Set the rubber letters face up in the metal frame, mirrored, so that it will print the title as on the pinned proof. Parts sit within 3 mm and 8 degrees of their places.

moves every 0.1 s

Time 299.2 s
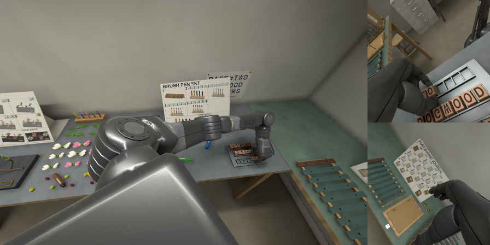C548 R650548208500600500583500555096t515488623i521606624m504606625r487607622l472604602e580511134 L590659329500600499488500599010t516471624i515437626m507455563r490457556l478458550e520596330 E557548

L499498501t500504500i500495500m500500501r500501501l500500501
L499496500500499500500t500505500i500494500m500502504r500502504l500502504
L498487500500499500500t500503500i500496500m500503506r500501503l501503504
L495477501500497500500m500500506r500502506l500501503
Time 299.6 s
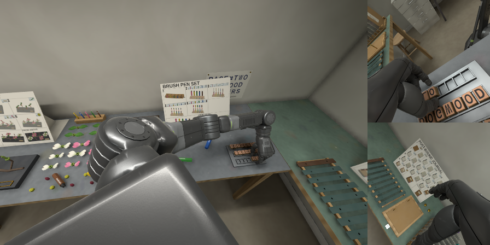C548 R650548208500600500583500555096t515488623i521606624m504606625r487607622l472604602e580511134 L590656329500600500486500599016t516475624i515432626m507457568r490458559l478460554e519596330 E557548

L485467505500491500500t500499500m499500506r500501504l500500502
L471462508500485501500m500500502r500500504l500500502
L454466513499480502500m500500502r500500502
L440477516499477502500m500500502r500500502l501500502
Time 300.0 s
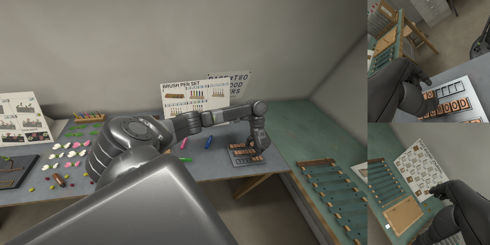C548 R650548208500600500583500555096t515488623i521606624m504606625r487607622l472604602e580511134 L578643332498600500466500594015t516474624i515431626m507457571r490459564l478460556e503600339 E557548

L431488519498475502500r500500502
L428495520498474502500m500500502r500500502l500500502
L427499520498474502500
L428500520498475502500
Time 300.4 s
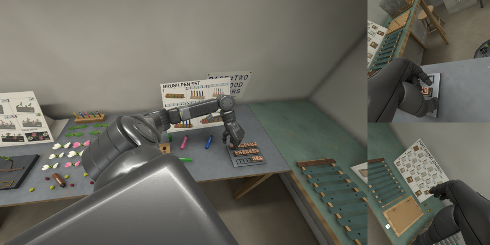C548 R650548208500600500583500555096t515488623i521606624m504606625r487607622l472604602e581511134 L551641339497600497436500577015t516474624i515431626m507457574r490459566l478460559e470603345 E557548

L428500520498475502500l501500501
L430500520498475502500e414459500
L439500517499478502500e427448501
L451499514499483501500l500501500
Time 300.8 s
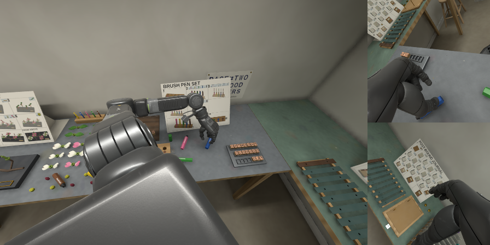C548 R650548208500600500583500555096t515488623i521606624m504606625r487607622l472604602e581512134 L528641346497600495417500556015t516474624i515431626m507457574r490459566l479460559e437589345 E557548

L461500510499487501500e460461495
L465500510499488501500e466478487
L463501510498487501500e466499474
L456501512498484501500e463512462
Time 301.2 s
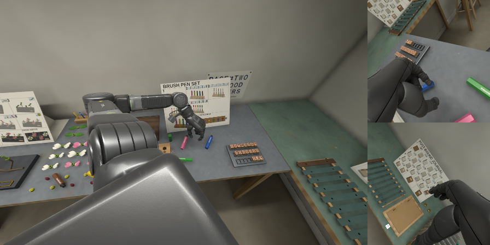C548 R650548208500600500583500555096t515488623i521606624m504606625r487607622l472604602e581512134 L511641350498600492407501538015t516474624i515431626m507457574r490459566l479461559e423580340 E557548

L450500514498483501500
L443500517499480501500
L436500521499477502500e468517444
L430501523498475502500e475521441
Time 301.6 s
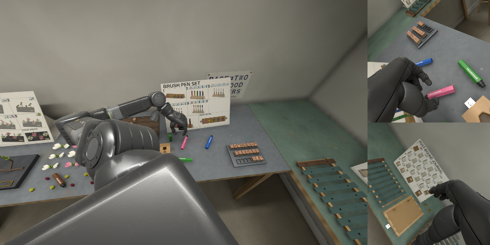C548 R650548208500600500583500555096t515488623i521606624m504606625r487607622l472604602e581511134 L489641357500600490401501510015t516474624i515431626m507457574r490459566l479461559e409586321 E557548

L429501524498475501500e486526444
L430502524497475501500e492522452
L430501525497475501500e499522461
L431501526497475501500e501515473
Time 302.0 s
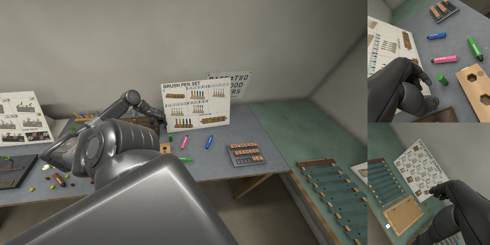C548 R650548208500600500583500555096t515488623i521606624m504606625r487607622l472604602e582511135 L462641367504599488403501477015t516474624i515431626m507457574r490459566l479461559e405594302 E557548

L432502527498475500500
L433502529498475500500
L434502531497475500500
L435503534497475500500
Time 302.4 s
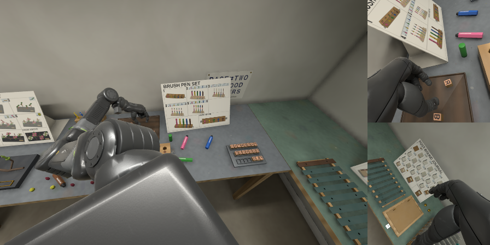C548 R650548208500600500583500555096t515488623i521606624m504606625r487607622l472604602e582511135 L439641376509599487414501450015t516474624i515431626m507457574r490459566l479461559e405595297 E557548

L437505535498475500500
L441513534498475500500
L447522530499476499500
L462530521499480499500
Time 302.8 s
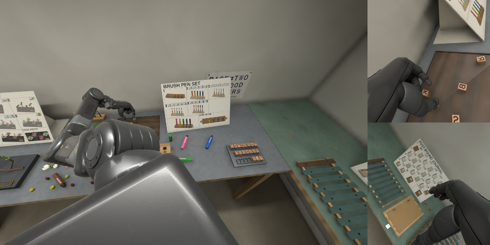C548 R650548208500600500583500555096t515488623i521606624m504606625r487607622l472604602e582511134 L413646390515598489437501422015t516474624i515431626m507457574r490459566l479461559e406594304 E557548

L479531511499486500500
L494522504499492501500
hold
hold
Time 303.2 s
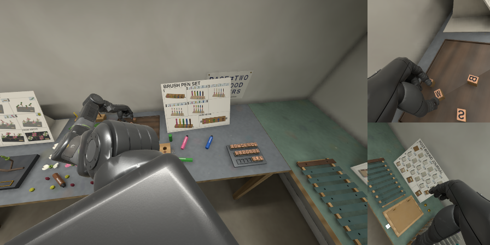C548 R650548208500600500583500555096t515488623i521606624m504606625r487607622l472604602e582511134 L410653392516598490446500416015t516474624i515431626m507457574r490459566l479461559e408597306 E557548

L502500499
hold
hold
hold
L502499500
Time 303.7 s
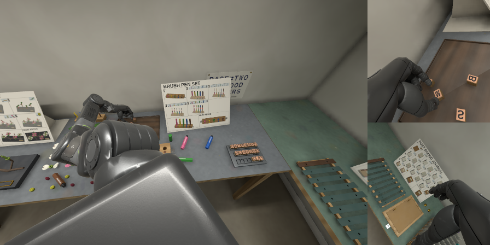C548 R650548208500600500583500555096t515488623i521606624m504606625r487607622l472604602e582511134 L410653392516598490445500416015t516474624i515431626m507457574r490459566l479461559e409597306 E557548

L503499500
hold
hold
hold
L502505499
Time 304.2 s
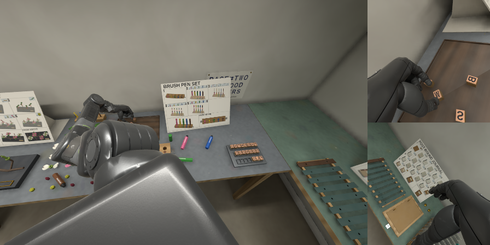C548 R650548208500600500583500555096t515488623i521606624m504606625r487607622l472604602e582511134 L411653392516598489445500416015t516474624i515431626m507457574r490459566l479461559e409597306 E557548

L503511498
L503515498
L502515499
L502512500
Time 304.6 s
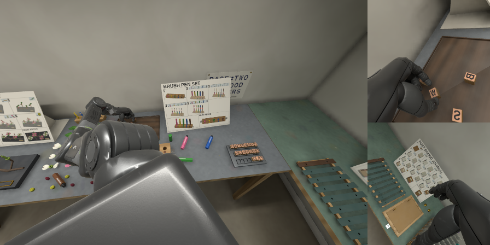C548 R650548208500600500583500555096t515488623i521606624m504606625r487607622l472604602e582511134 L411658392516598489445500416015t516474624i515431626m507457574r490459566l479461559e410599306 E557548

L501509500
hold
L501501500
L501499500
hold
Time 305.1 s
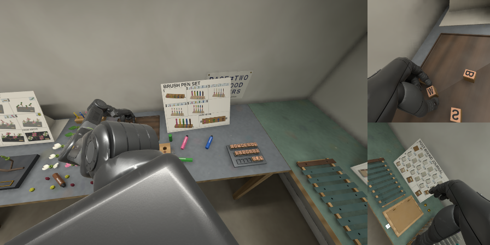C548 R650548208500600500583500555096t515488623i521606624m504606625r487607622l472604602e582511134 L411661391516598489445500416015t516474624i515431626m507457574r490459566l479461559e411600306 E557548

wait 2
Lt500498500i500504499
Lt500496500i500506499
L501499500500499500500i500505500
Lt499496500i500503500
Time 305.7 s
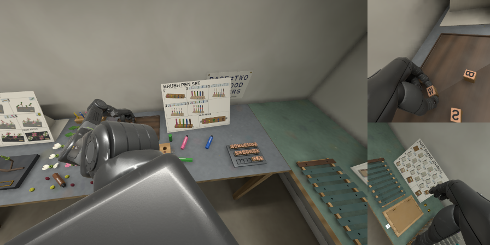C548 R650548208500600500583500555096t515488623i521606624m504606625r487607622l472604602e582511134 L411661392516598490446500416009t516471624i515436625m507457574r490459566l479461559e411600306 E557548

Lt499497500i500504500
L501497500t500499500i500501500
L501487500t501490497i502512497m500500499r500500499
L502473500500501500500t503477492i504523491m500500497r500500497l501499498e489489494
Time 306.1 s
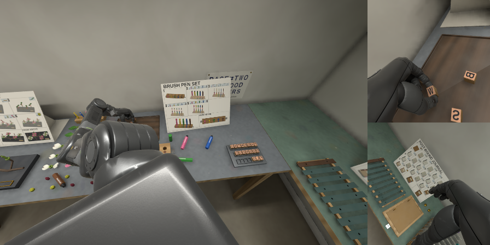C548 R650548208500600500583500555096t515488623i521606624m504606625r487607622l472604602e582511134 L411658391516598490446500416006t515469624i516439625m507457573r490459566l479461559e410599306 E557548

L505454499500500500500t504468486i506531485
L510441497500499500500m500500497r500500497l501500497
L522436492500498500500t504468486i506531485m500500497r500500497l500500498e488490482
L535440487500498500500m500500497r500500497l500500498e494498481
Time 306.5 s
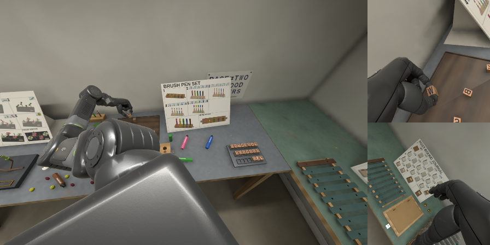C548 R650547208500600500583500555096t515488623i521606624m504606625r487607622l472604602e582511135 L415640390516598490447500415005t515468624i515439625m507457570r490459562l479461556e405593301 E557548

L550454482500497500500m500500497r500500497l500500498e501509480
L561470478500497500500e507518481
L568486476499496500500m500500497r500499497l500499498e511522482
L570494475499496499500e510519485
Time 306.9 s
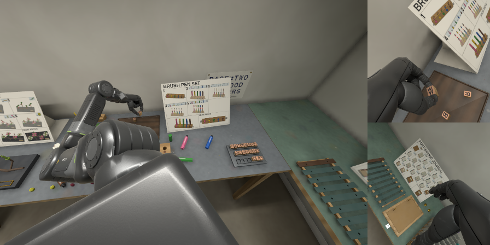C548 R650548208500600500583500555096t515488623i521606624m504606625r487607622l472604602e582511135 L436626383516598491451500413005t515468624i515439625m507456566r490459559l479460554e406599293 E557548

L571499475499496499500m500500497r499499498l500499498
L571500475500496499500
L572499475500495500500m500499498r500499498l500499499
L571499475500495500500
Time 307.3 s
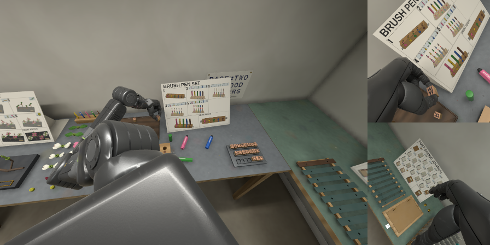C548 R650547208500600500583500555096t515488623i521606624m504606625r487607622l472604602e582511135 L463626373516598492456500410005t515468624i515439625m507456563r490458557l478459552e410604291 E557548

L571500475500494499500
L571500474500494499500e517512521
L570500475500494499500
L570499475499494500500
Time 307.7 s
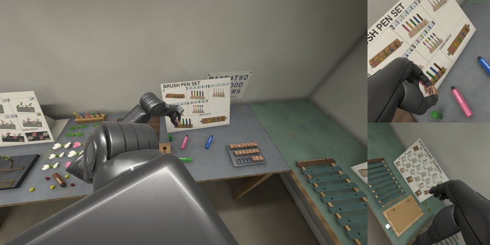C548 R650548208500600500583500555096t515488623i521606624m504606625r487607622l472604602e581511135 L494626362517598494464500407005t515468624i515439625m507455563r490458556l478459551e416610298 E557548

L570499475499493500500
L571499475500493500500
L570500475500492500500
L570500475500492500500
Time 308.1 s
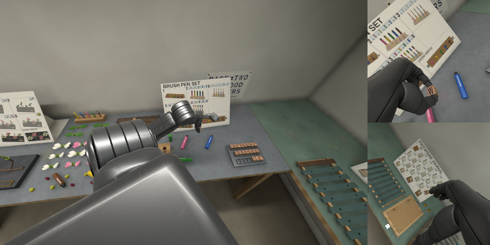C548 R650547208500600500583500555096t515488623i521606624m504606625r487607622l472604602e581511134 L521626352518598496475500403005t515468624i515439625m507455563r490458556l478459551e435617314 E557548

L570500475499492500500
L571500474499492500500e588522501
L572500474500492500500e589518491
L571500473500492500500
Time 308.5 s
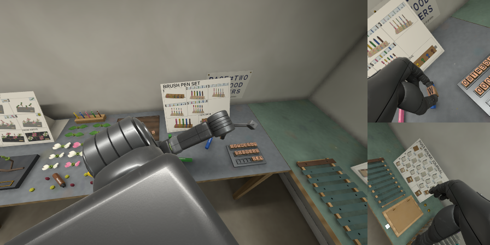C548 R650548208500600500583500555096t515488623i521606624m504606625r487607622l472604602e581511134 L548626342518598498486500401005t515468624i515439625m507455563r490458556l478459551e468626317 E557548

L570501474500492500500
L569504474500491499500e570493487
L565515476500490499500e558492484
L558529479500490500500e546493479
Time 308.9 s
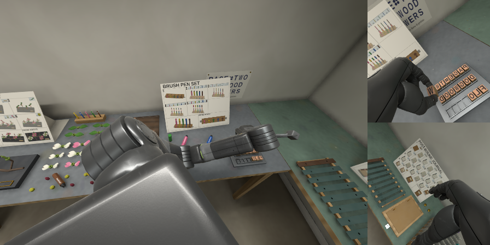C548 R650548208500600500583500555096t515488623i521606624m504606625r487607622l472604602e580511135 L574630332518598500499500400005t515468624i515439625m507455563r490458556l478459551e495624312 E557548

L544545484499490500500e528499474
L529553489500491499500e514503476
L514550495500492499500e503505482
L504539498500494499500
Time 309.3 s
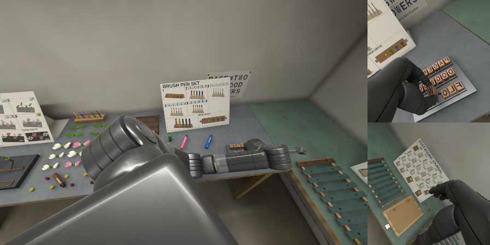C548 R650548208500600500583500555096t515488623i521606624m504606625r487607622l472604602e580511135 L585648329517598502510501401005t515468624i515439625m507455563r490458556l478459551e503624303 E557548

L499522500
hold
hold
hold
hold
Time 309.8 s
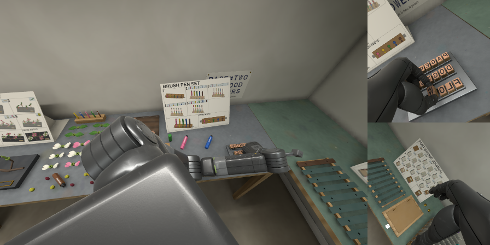C548 R650548208500600500583500555096t515488623i521606624m504606625r487607622l472604602e580511135 L585652328518598502512500401005t515468624i515439625m507455563r490458556l478459551e503625302 E557548

hold
L497500502
hold
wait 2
L499501500501499500500
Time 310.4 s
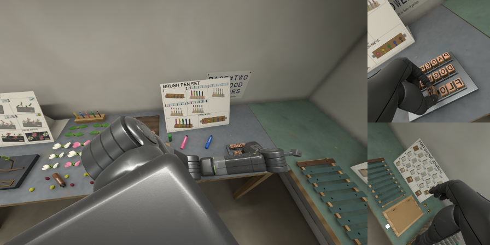C548 R650548208500600500583500555096t515488623i521606624m504606625r487607622l472604602e581511135 L585652329518598502512500401005t515468624i515439625m507455563r490458556l478459551e502625302 E557548

L499504500501498499500
L499507500
L499509500
L499507500
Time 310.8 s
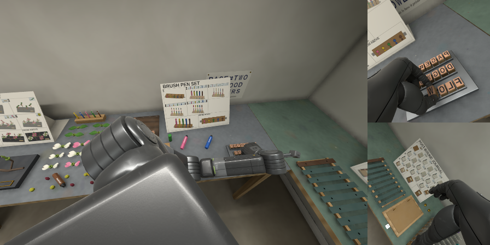C548 R650548208500600500583500555096t515488623i521606624m504606625r487607622l472604602e580511135 L585655329519598504514501401005t515468624i515439625m507455563r490458556l478459551e502626301 E557548

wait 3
L499499501
L499500501
L499502501
L499505501
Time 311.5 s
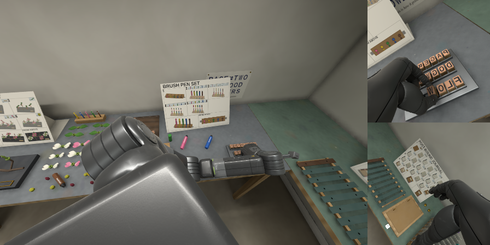C548 R650548208500600500583500555096t515488623i521606624m504606625r487607622l472604602e580511135 L585656329519598503514501401005t515468624i515439625m507455563r490458556l478459551e501626301 E557548

L499506501
L499506500
L499505500
L499503500
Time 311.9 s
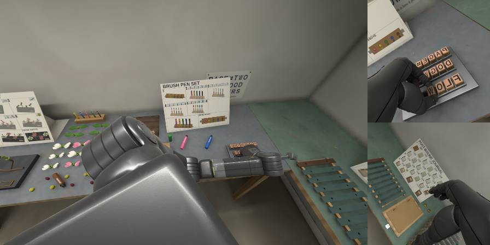C548 R650548208500600500583500555096t515488623i521606624m504606625r487607622l472604602e580511135 L585659329519598504514501401005t515468624i516439625m507455563r490458556l478459551e501626300 E557548

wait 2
Lt502477492i504523491
Lt500493498i501507498
L499501501500499500500t500501500i500499500
Lt500501500i500499500
Lt500501500i500498500
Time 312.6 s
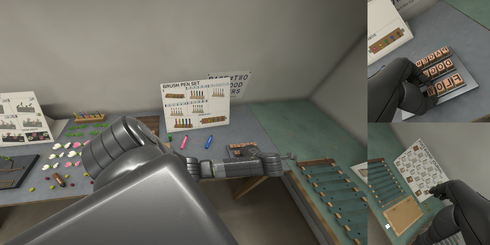C548 R650548208500600500583500555096t515488623i521606624m504606625r487607622l472604602e581511135 L585659329519598504514501401009t515470624i515437625m507455563r490458556l478459551e501626300 E557548

L500499500500499500500t500502500i500498500
Lt500505500i500495500m500500502r500501502l500501501
L499496500t500505500i500495500m500500504r500501504
L498487502500501500500t500503500i500497500m499500506l501502505
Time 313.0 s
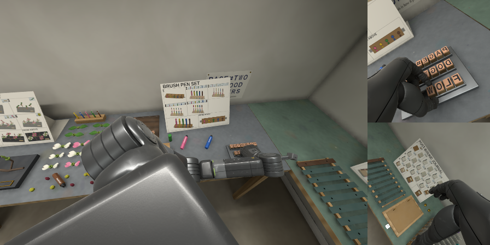C548 R650548208500600500583500555096t515488623i521606624m504606625r487607622l472604602e580511135 L585659328519598504515501401015t515474624i515433625m507456565r490459558l478459552e501626300 E557548

L496476504m499500506r500501506l500500504
L488463514t500499500l500501503
L476458525500499500500r500501504l500500502e491497522
L462466539500498501500m500500502e479498528
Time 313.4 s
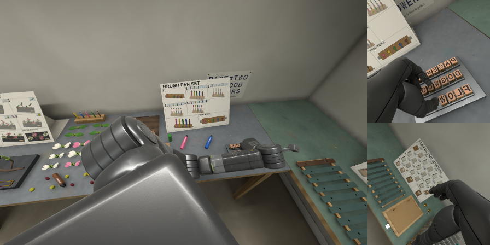C548 R650548208500600500583500555096t515488623i521606624m504606625r487607622l472604602e580511135 L580647333519598504515501401016t515474624i515432625m506456570r490460564l478461557e500626304 E557548

L453479547500498501500m500500502r500500502l501500502e468500529
L447491552499497502500m500500502e460501527
L446497551499497501500m500500502l500500502e457500524
L443499548500497501500e453498520
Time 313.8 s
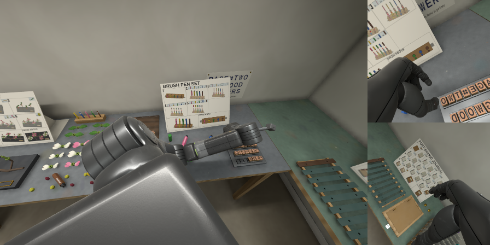C548 R650548208500600500583500555096t515488623i521606624m504606625r487607622l472604602e581511134 L562641352517598504518501402015t515474624i515432625m506456573r491460566l479461559e486625315 E557548

L439500542500497501500m500500502e449497515
L435499534500496502500e446496510
L431500527500495502500e443495506
L430499520500495502500
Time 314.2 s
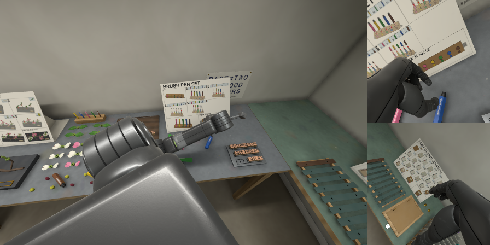C548 R650548208500600500583500555096t515488623i521606624m504606625r487607622l472604602e581512134 L540641364516599504522501402015t515474624i515432625m506456574r491460566l478461560e465624319 E557548

L427500516499495502500
L427499511499495502500
L426500508499495502500
L427500504500495502500
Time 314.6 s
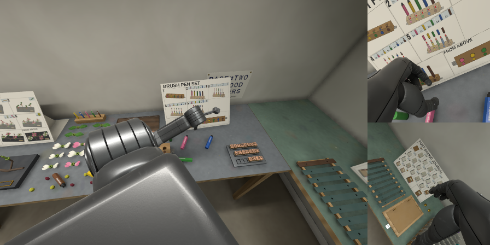C548 R650548208500600500583500555096t515488623i521606624m504606625r487607622l472604602e581511134 L509641370513599504529500404015t515474624i515432625m506456574r491460566l478461560e441620314 E557548

L427500502500494502500e444481471
L427500499499493503500e448480466
L428499497499493503500e455479462
L428500495499493503500e460480456
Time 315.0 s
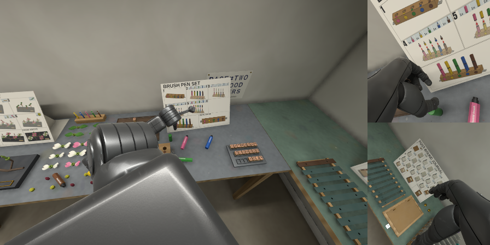C548 R650548208500600500583500555096t515488623i521606624m504606625r487607622l472604602e581511134 L481641370510599504537500407015t515474624i515432625m506456574r491460566l478461560e421613301 E557548

L427500495499493503500e465479453
L427500494499493503500e470478454
L428500494499493503500e475477456
L427500494499492503500e488488455
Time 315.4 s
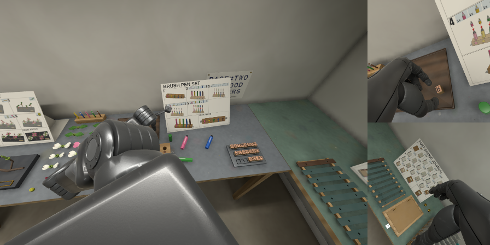C548 R650548208500600500583500555096t515488623i521606624m504606625r487607622l472604602e581511135 L452641367507600504545500411015t515474624i515432625m506456574r491460566l478461560e409604284 E557548

L428500495499492503500e502501456
L428502494498491503500e509506461
L428505494498491503500e512508469
L433513495498491503500e510506477
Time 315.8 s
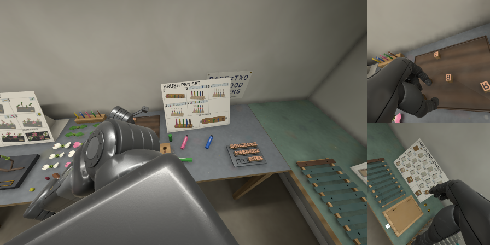C548 R650548208500600500583500555096t515488623i521606624m504606625r487607622l472604602e582511135 L424642365503600502555500416015t515474624i515432625m506456574r491460566l478461560e411605269 E557548

L442523495498492502500e506504484
L461528497499493502500e504503491
L479527499499495502500
L494518501
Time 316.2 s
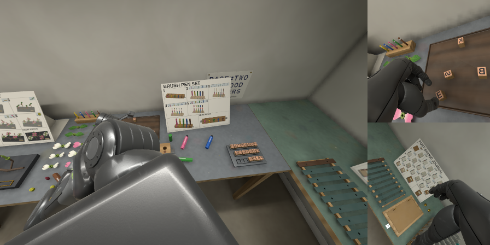C548 R650548208500600500583500555096t515488623i521606624m504606625r487607622l472604602e582511135 L407651363501600500562500422015t515474624i515432625m506456574r491460566l478461560e413607265 E557548

hold
hold
hold
hold
hold
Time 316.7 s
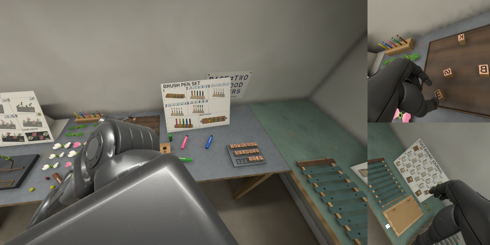C548 R650548208500600500583500555096t515488623i521606624m504606625r487607622l472604602e582511135 L406653363500600500563500422015t515474624i515432625m506456574r491460566l478461560e414607265 E557548

hold
L502499501
hold
hold
L501500501
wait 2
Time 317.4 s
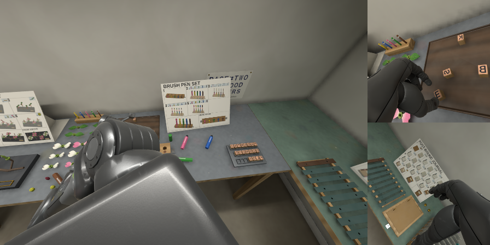C548 R650548208500600500583500555096t515488623i521606624m504606625r487607622l472604602e582511135 L406653363500600500563500422015t515474624i515432625m506456574r491460566l478461560e414608265 E557548

L501505500500499500500
L501511500
L501516500
L501516501
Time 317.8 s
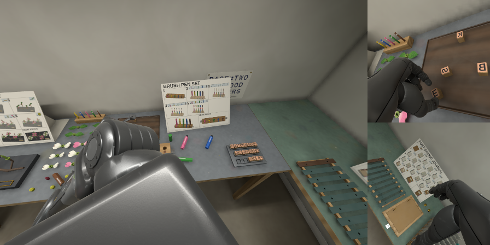C548 R650548208500600500583500555096t515488623i521606624m504606625r487607622l472604602e582511135 L406657363500600500564500423015t515474624i515432625m506456574r491460566l478461560e415609265 E557548

L501513501
L500509501
L500504501
hold
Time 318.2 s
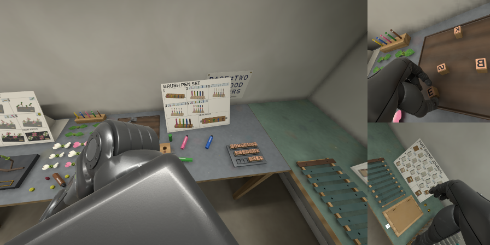C548 R650548208500600500583500555096t515488623i521606624m504606625r487607622l472604602e582511135 L406661363500600500563500423015t515474624i515432625m506456574r491460566l478461560e417610265 E557548

L501500500
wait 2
Lt500496500i500505500
hold
L500500501500501500500t500496500i500505500
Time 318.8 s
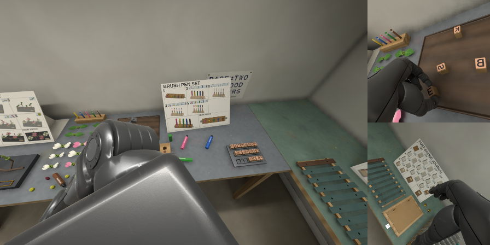C548 R650548208500600500583500555096t515488623i521606624m504606625r487607622l472604602e582511135 L406661363500600500563500423012t515472624i516434626m506456574r491460566l478461560e417610265 E557548

Lt500496500i500505500
Li500505500
L501497500t500496499i501506498
L501487500t501483494i503518493m500500497r500500498l501500498
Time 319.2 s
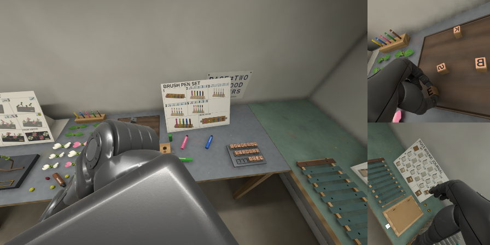C548 R650548208500600500583500555096t515488623i521606624m504606625r487607622l472604602e582511135 L406661363500600500563500422008t515470625i515438626m506456575r491460566l478461560e416610265 E557548

L503475501t503471488i505528487r500500497
L514460501500504500500t504467485i506530485m500500497l501500497
L529454501500509500500i506531485m500500497r500500497
L549461500500515500500m500500497r500500497l500500498e489489505
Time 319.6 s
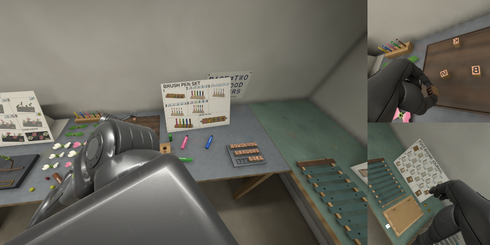C548 R650547208500600500583500555096t515488623i521606624m504606625r487607622l472604602e582511135 L411648363500600501559500419005t515468624i516439625m506456571r491460563l479460557e413607265 E557548

L564475500499518500500t504469486m500500497l500500498e494496509
L573489500499520500500m500500497r499500497l500500498e499502513
L575495501500522500500
L575499500500525500500m500500497r500499497l500499498
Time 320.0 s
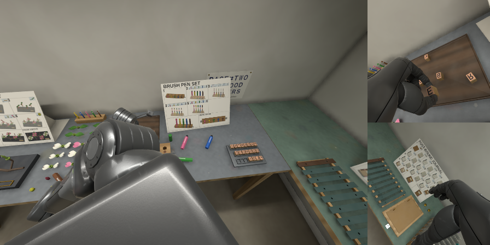C548 R650548208500600500583500555096t515488623i521606624m504606625r487607622l472604602e582511135 L437641363500600500536500407005t515467624i515439625m506456567r490460559l479460554e412607270 E557548

L575500500500527500500
L575500499499529500500m500500497r500499498l500499498e501504531
L574500497499530499500e501502535
L575500495499533499500e501500539
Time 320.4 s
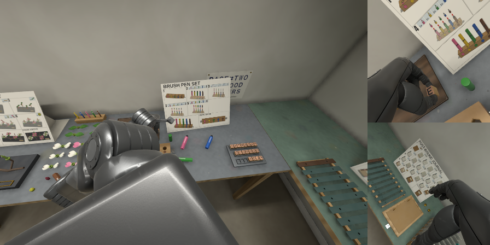C548 R650548208500600500583500555096t515488623i521606624m504606625r487607622l472604602e581511135 L466641362499600500499500400005t515467624i515439625m506455564r490459557l478459552e413609281 E557548

L575500493500535499500m500499499r500499499l500499499e504500543
L574499491500537500500e505497548
L572500489500538499500
L569500487500539499500r499498500
